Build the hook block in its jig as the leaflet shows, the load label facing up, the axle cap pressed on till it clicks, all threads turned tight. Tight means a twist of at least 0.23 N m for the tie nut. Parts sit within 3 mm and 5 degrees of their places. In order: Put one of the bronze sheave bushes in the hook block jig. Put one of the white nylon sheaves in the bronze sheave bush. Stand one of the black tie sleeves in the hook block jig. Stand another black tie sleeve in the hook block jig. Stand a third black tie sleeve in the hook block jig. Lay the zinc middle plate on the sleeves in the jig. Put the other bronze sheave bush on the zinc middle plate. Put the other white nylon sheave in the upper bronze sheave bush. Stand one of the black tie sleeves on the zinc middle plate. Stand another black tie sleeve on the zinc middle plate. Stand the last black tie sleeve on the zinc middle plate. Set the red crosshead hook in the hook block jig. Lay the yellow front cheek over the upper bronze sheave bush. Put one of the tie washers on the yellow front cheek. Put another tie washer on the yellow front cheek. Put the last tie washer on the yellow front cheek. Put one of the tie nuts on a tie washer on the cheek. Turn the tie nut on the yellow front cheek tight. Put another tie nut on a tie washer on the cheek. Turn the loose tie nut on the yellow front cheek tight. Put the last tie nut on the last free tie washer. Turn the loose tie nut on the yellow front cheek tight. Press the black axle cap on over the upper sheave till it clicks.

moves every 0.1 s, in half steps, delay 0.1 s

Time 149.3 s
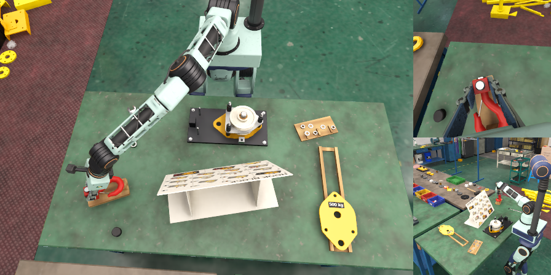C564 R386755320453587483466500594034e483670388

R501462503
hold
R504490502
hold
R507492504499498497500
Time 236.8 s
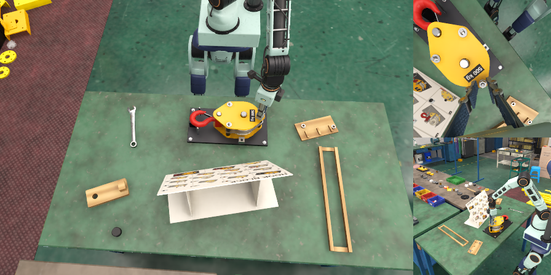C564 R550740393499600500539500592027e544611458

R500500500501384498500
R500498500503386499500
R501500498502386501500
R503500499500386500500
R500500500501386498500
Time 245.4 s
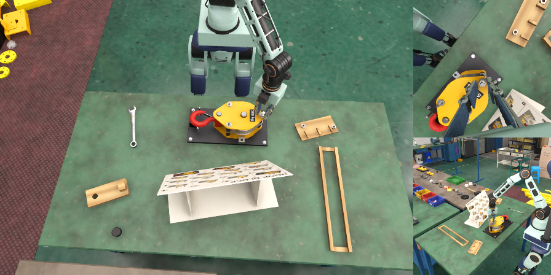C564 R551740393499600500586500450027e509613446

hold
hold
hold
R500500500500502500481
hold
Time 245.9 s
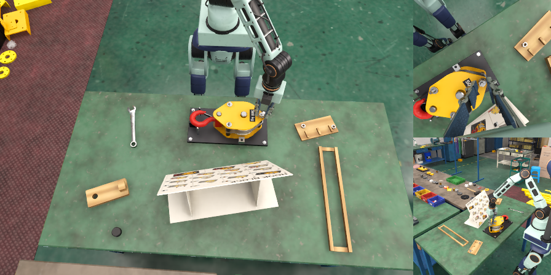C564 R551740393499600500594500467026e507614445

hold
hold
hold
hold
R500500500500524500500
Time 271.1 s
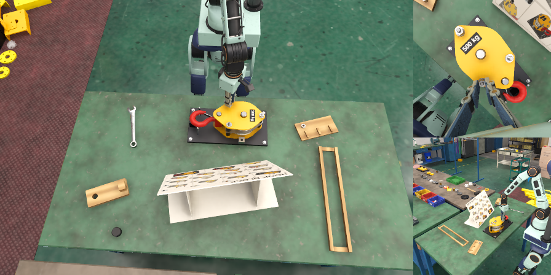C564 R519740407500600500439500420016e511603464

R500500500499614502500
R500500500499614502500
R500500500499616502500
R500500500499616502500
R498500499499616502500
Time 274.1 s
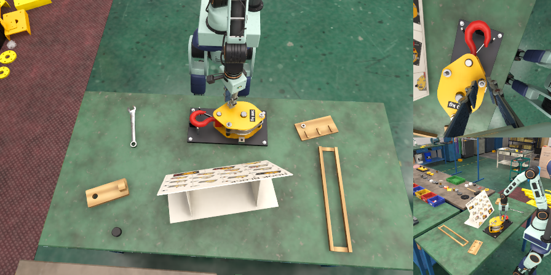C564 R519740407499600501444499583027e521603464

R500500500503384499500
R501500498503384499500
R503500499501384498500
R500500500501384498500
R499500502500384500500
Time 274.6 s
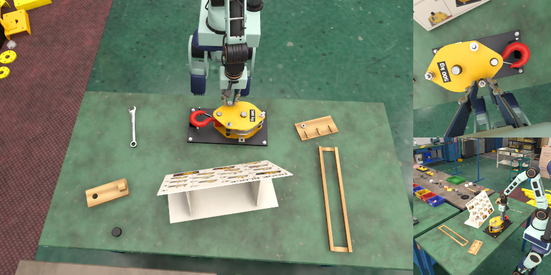C564 R519740407499600501402499478027e514603464

R500500500500386500500
R500500500501386498500
R500500500501386498500
R500500500501384498500
R500500500502384501500
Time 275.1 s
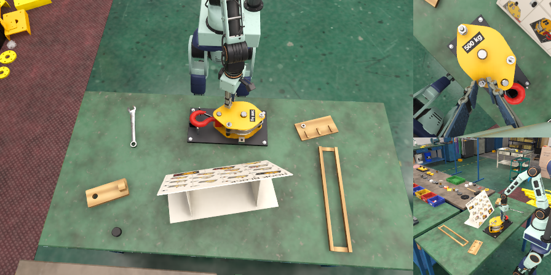C564 R519740407499600500464500407027e510603464

R500500500500384500500
R500500500501384498500
R500500500501392498500
R500500500500434500500
R500502500500478500500
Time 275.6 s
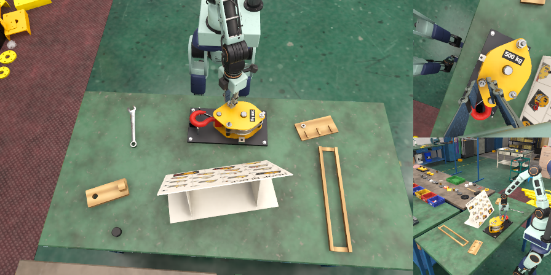C564 R519740407500600500565500424027e503604463

hold
R500500500
R500500500500502500486
hold
R500500500
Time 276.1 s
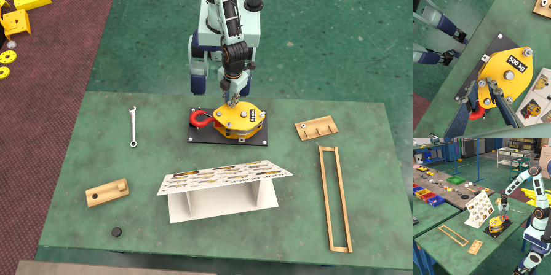C564 R519740407500600500572500430021e502604463

hold
hold
hold
R501498498500508500500
R500500500500548500500
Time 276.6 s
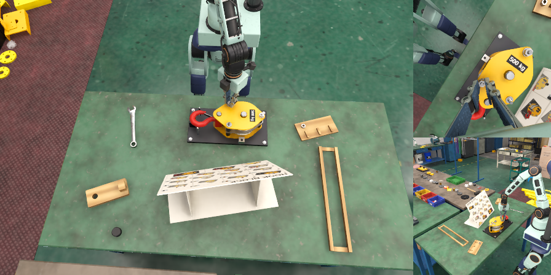C564 R519740408500600500571500430016e502604463

R500500500500592500500
R500500500499610502500
R500500500499614502500
R500500500499616502500
R500500500499616502500
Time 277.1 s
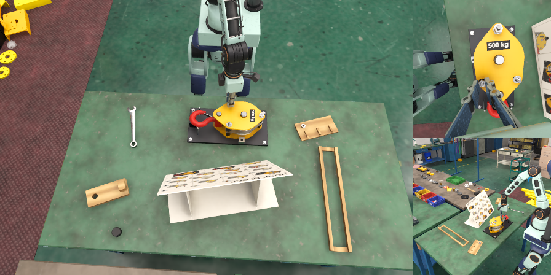C564 R519740407499600500489500401016e509603463

R500500500499614502500
R500500500499616502500
R500500500499614502500
R500500500499614502500
R500500500499616502500
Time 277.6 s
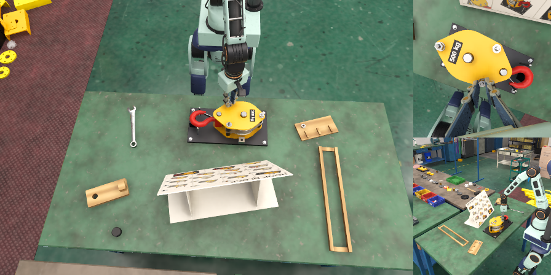C564 R519740407499600501412499453016e514603463

R500500500499614502500
R500500500499614502500
R499500502499614502500
R499500502499616502500
R499500502499614502500
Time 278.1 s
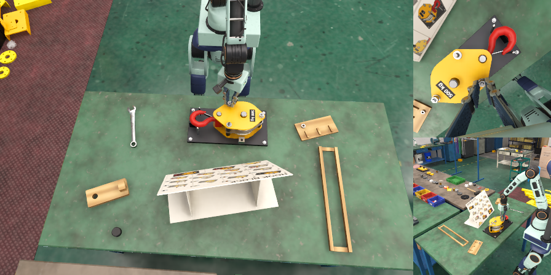C564 R519740407499600501418499557016e519603464

R500500500499614502500
R500500500499616502500
R500500500499616502500
R499500502499616502500
R499500502501616503500
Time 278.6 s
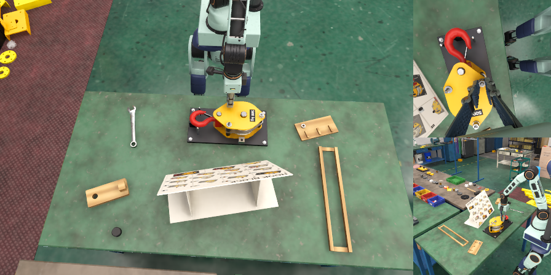C564 R519740407500600501523499597016e526604464

R499500502501614503500
R499500502499616502500
R499500502499606502510
R500500500501564503500
R500500500501524503500
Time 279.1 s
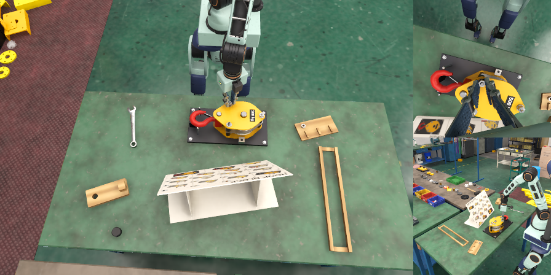C564 R519740408501600501595499531019e533605464

hold
R498500499500490500500
R498500499500450500500
R500500500500408500500
R500500500501390498500
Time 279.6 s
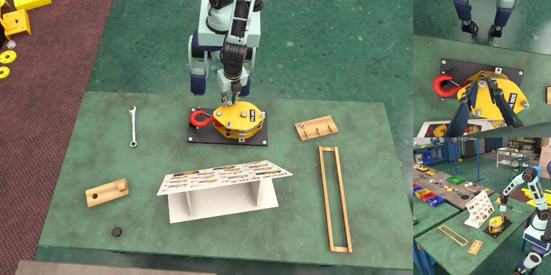C564 R519740407500600501586500550027e531604464

R500500500501386498500
R500500500501384498500
R502500501501386498500
R500498500501384498500
R500498500501386498500
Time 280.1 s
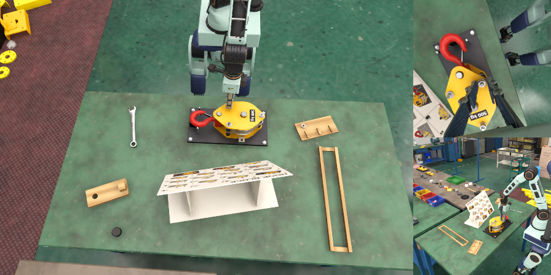C564 R519741407499600501496499600027e524603464

R500500500501384498500
R501500498501384498500
R501500498501384498500
R500500500500384500500
R500500500500386500500
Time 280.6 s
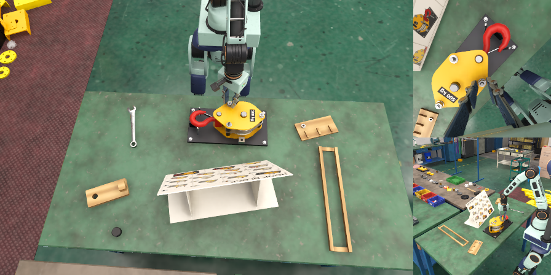C564 R519740407499600501414499551027e519603464

R500500500501386498500
R500500500501388498500
R500500500501386498500
R500500500502384501500
R500500500502386501500
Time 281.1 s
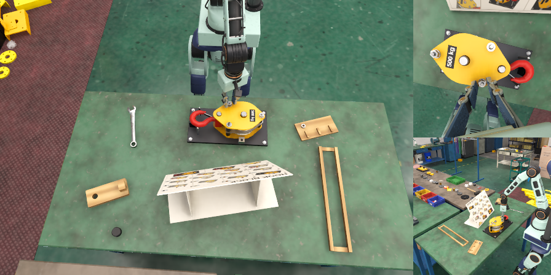C564 R519740407499600500420500440027e512603464

R500500500501384498500
R500500500501386498500
R500500500501386498500
R502500501501386498500
R500500500500384500500
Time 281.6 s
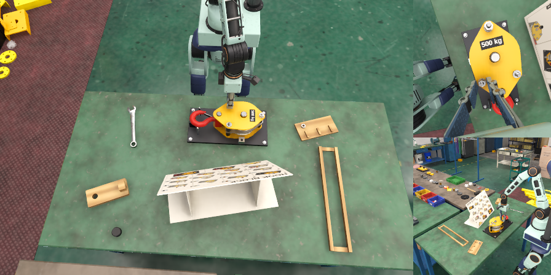C564 R519740407499600500506500400027e507603463

R500500500500392500500
R500500500501436498500
R500500500501478498500
hold
hold
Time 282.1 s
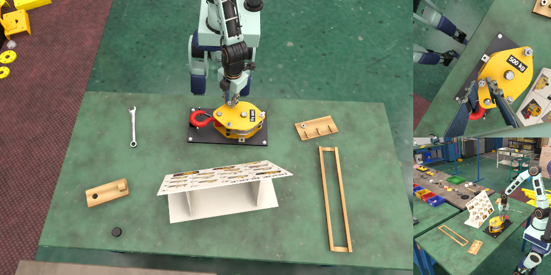C564 R519740407500600500572500430027e502604463

R500500500500500500481
hold
hold
hold
hold
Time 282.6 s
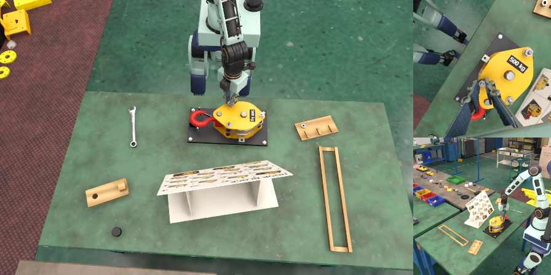C564 R519740408500600500572500430017e502604463

hold
hold
hold
R501500498499508502500
R501500498499546502500
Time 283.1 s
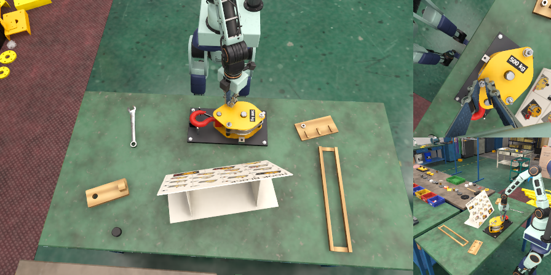C564 R519740408500600501571500430016e502604463

R500500500499586502500
R500500500499604502500
R498500499499606502500
R498500499499606502500
R498500499499608502500
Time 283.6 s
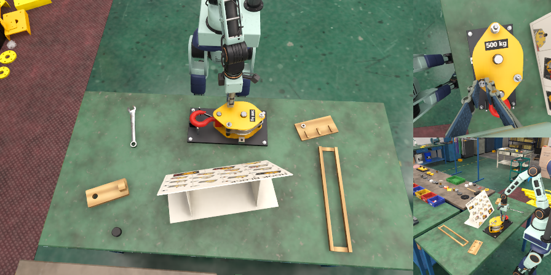C564 R519740407500600500487501401016e508603463

R500500500499608502500
R500500500499606502500
R500500500499606502500
R500500500500608504500
R500500500500608504500
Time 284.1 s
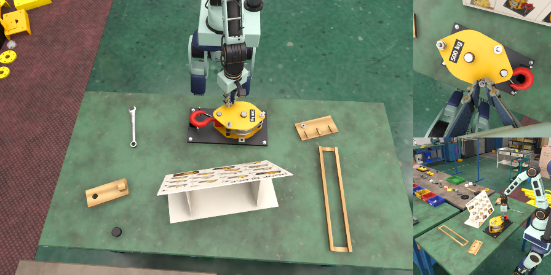C564 R519740407500600500413500451016e513603464

R499500502499606502500
R499500502499608502500
R499500502499606502500
R499502502499608502500
R499502502499608502500
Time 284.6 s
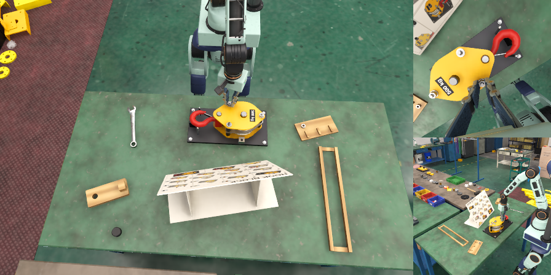C564 R519740407500600501417499556016e519603464

R499502502501606503500
R499502502501606503500
R500502500501608503500
R500502500501606503500
R500502500501606503500
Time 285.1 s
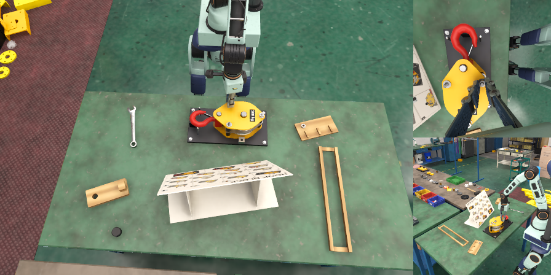C564 R519740407500600501494499600016e523603464

R500502500501604503500
R500502500501590503500
R500502500501574503500
R500502500499568502500
R500502500499568502500
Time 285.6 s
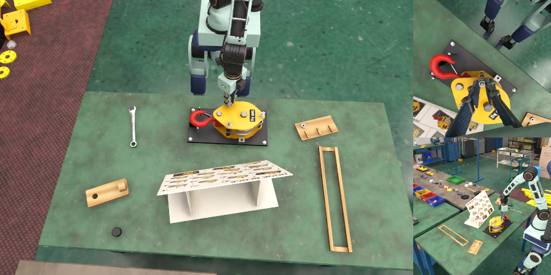C564 R519740407500600501570499572016e529604464

R500502500499570502500
R500502500501566503500
R500502500500542500500
R498502499500518500500
hold
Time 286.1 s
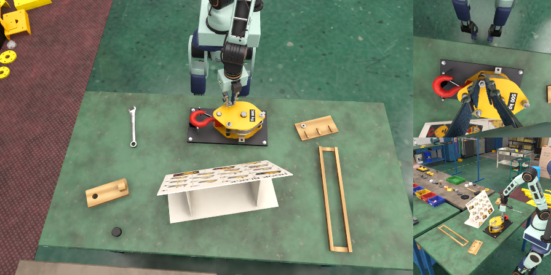C564 R519740407500600501595500532017e533605464

hold
R498502499500504500510
R498502499500504500509
hold
hold
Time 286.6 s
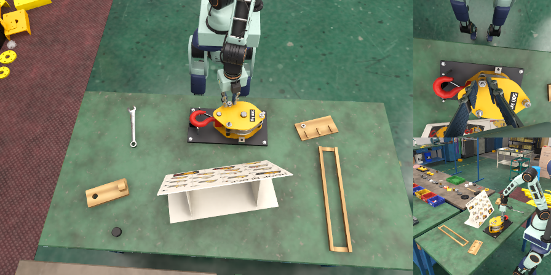C564 R519741407500600501595500530027e533605464

R502494501
R509472500500492500500
R523452502500482500500
R558460508500466500500
R591482513500448500504
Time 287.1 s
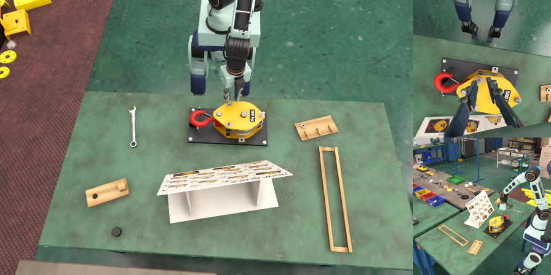C564 R525733408500600501591500542027e532602471

R608504515500432500500
R610514515500422500500
R606518516500416500500
R606520516501412498500
R608522516501406498500
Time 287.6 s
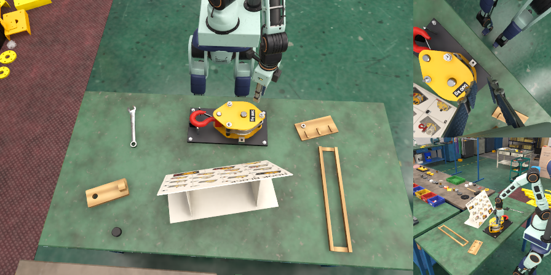C564 R552736412498600500545501589031e537603472

R606522516501404498500
R606520516501400498500
R607520514499398497500
R607520514500396496500
R606520516502396496500
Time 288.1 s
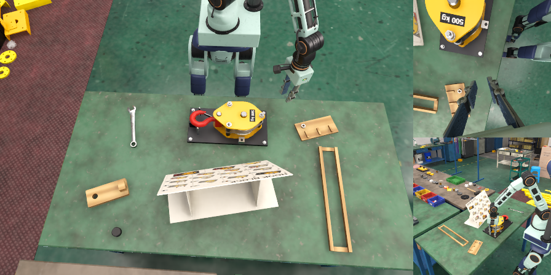C564 R582742416499600499454500589031e547608467

R608520515501396498500
R608522515501398498500
R608522516501402498500
R606520516501408498500
R608520515499414497500
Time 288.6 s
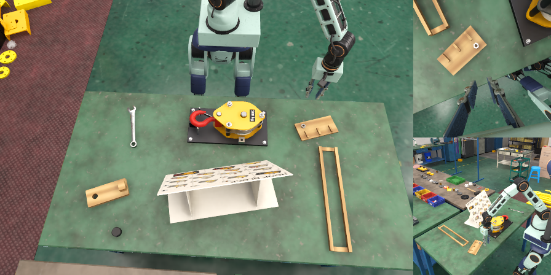C564 R611748419499600500401499513031e558618459

R608522515499420497500
R606522516501428498500
R602520514501438498500
R585516512501454498500
R558512508499472497500
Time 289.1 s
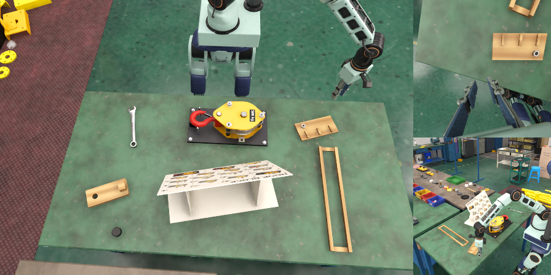C564 R640753423499600501415500447031e572634453

R531506504499486497500
hold
hold
hold
B501499500
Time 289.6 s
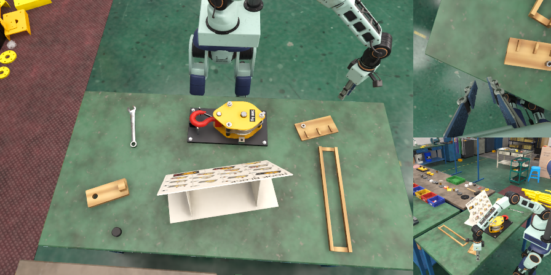C564 R646754424500600500421500439031e576639453

B503495500
B506490500
B509484500
B513479500
B515474500
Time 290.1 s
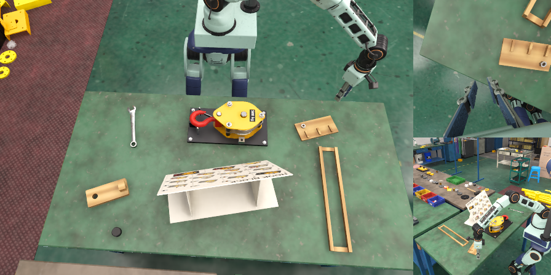C564 R641754421500600500420500439031e572639451

B517471499
B519467499
B521466500
B521465500
B521464500
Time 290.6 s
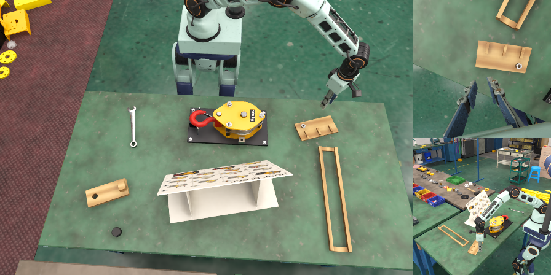C564 R622754412500600500420500440031e555639442

B521465500
B520466500
B519467499
B517470499
B515475500
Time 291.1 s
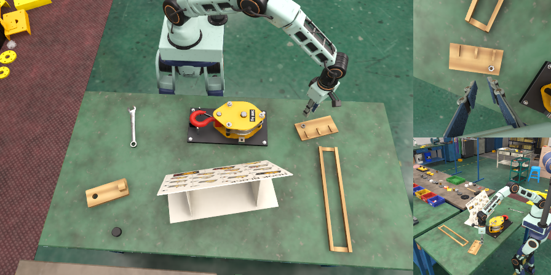C564 R603754402500600500420500440031e535639432

B513479500
B510484500
B506489500
B503495500
hold
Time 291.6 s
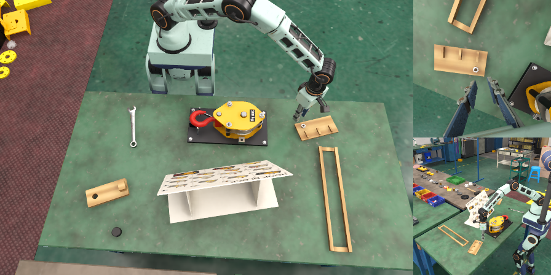C564 R593754398500600500420500440031e523639427

hold
hold
hold
R525500485
R546504473
R540522477
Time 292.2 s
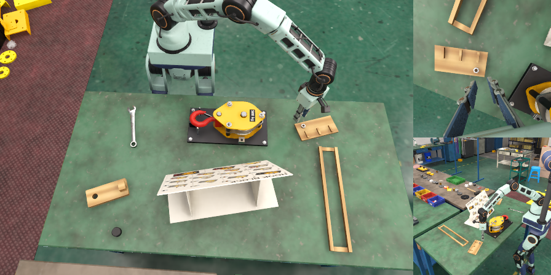C564 R597754395500600500420500440031e526644426

R519536489
R505526498
hold
hold
hold
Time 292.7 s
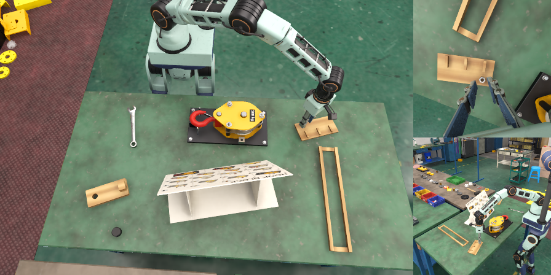C564 R600759393500600500420500440031e529649425

R498516499
R498532499499498497500
R499536502
R500526500
R500514500
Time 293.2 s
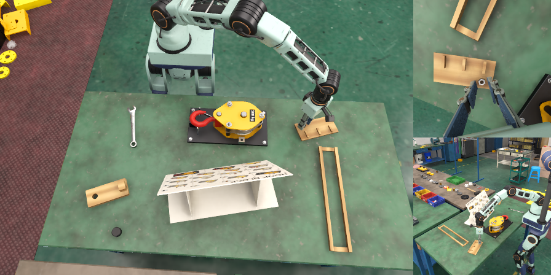C564 R600765393501600500421501439031e529651424

hold
hold
R500500500500500500481
hold
hold
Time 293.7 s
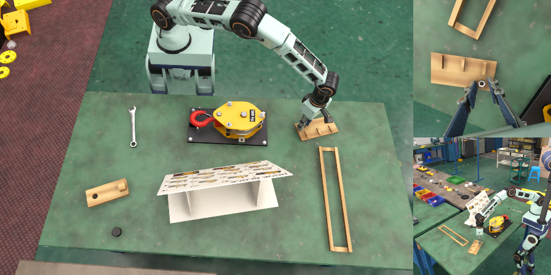C564 R600767393501600500421501439029e530652424

hold
hold
hold
R500496500
R500484500
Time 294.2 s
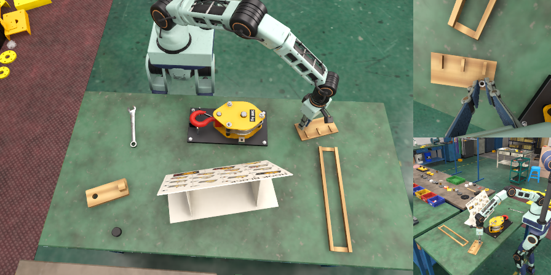C564 R600767393501600500421501439016e530652424

R500470500
R500466500
R500470500
R500482500
hold
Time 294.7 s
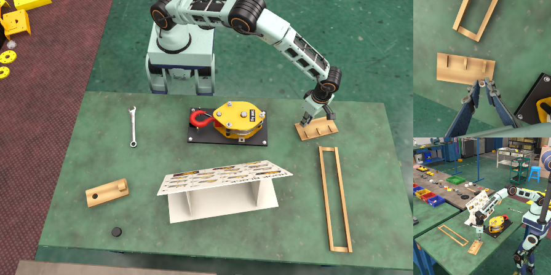C564 R600759393501600500421501439016e528648425

hold
hold
hold
R475486492500488500500
R449472482500474500500
R425458475500460500500
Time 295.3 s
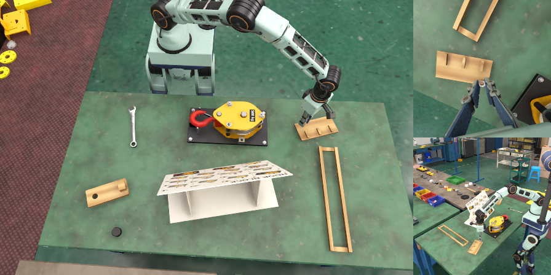C564 R597757392501600500425501434016e527646425

R413454474502446501500
R408454474501434503500
R407454476501428503500
R404454478501422503500
R403454480501418503500
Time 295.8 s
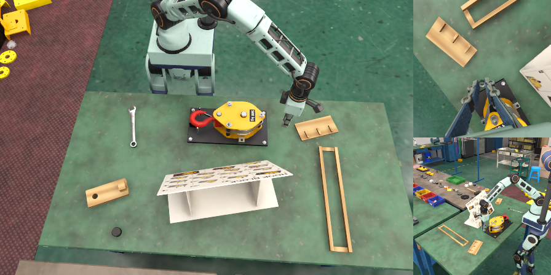C564 R573745386501600500473500404016e507630419

R403456485501414503500
R401458488501414503500
R400460492501416503500
R398460495501418503500
R400464501502424501500
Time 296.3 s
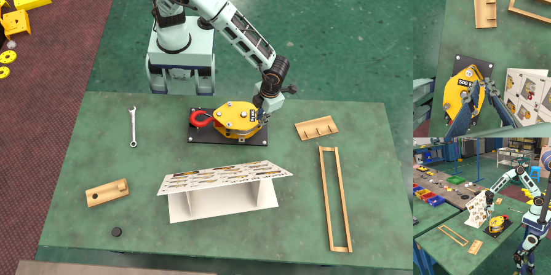C564 R543732382500600500556500417016e479615420

R399470503502428501500
R400486501501438503500
R406504502501448503500e437486516
R440526500502464501500
R476538500502480501500
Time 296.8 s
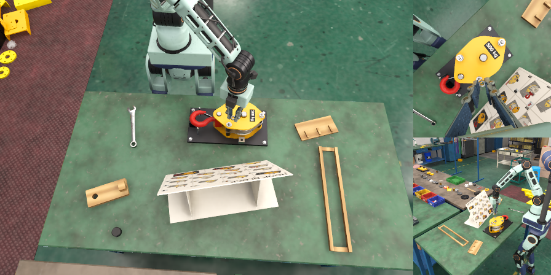C564 R519729383500600500589500455016e463609426

R498530499
hold
R499500502498500499500
hold
hold
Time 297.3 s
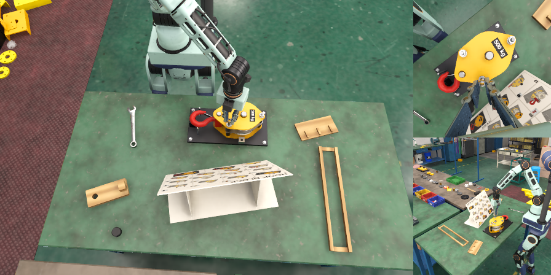C564 R518734383500600500592500460016e461611423

hold
hold
R501508498
R501518498
R500518500
R499514502
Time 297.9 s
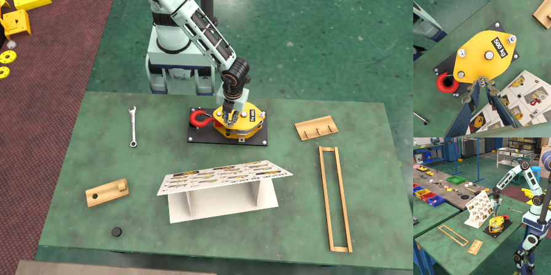C564 R518736383500600500592500460016e461612422

R500514500
R501514498
hold
R501504498498500499500
hold
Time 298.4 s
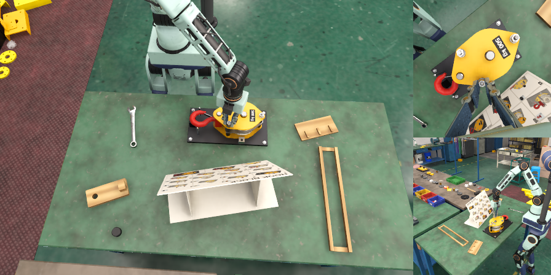C564 R518739383499600500592501460016e462613421

hold
R501504498500548500500
R501504498498598499500
R501504498498614499500
R501504498500616500500
